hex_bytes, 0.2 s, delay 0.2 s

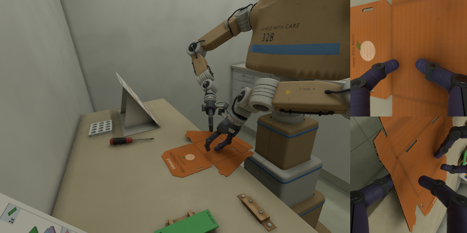R 126 398 721, -11 64 -76, -10 -77 -64, 30, tips 0 -25 147, 0 21 147. L 110 404 588, -47 86 21, 84 36 40, 22, tips 0 18 144, 0 -21 146. Base. Camera 1287, -4 40 92, 100 10 0

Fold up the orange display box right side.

7908DB839800800800E3180080F7F7800800800800800800800800800B97800828809800800800800800800
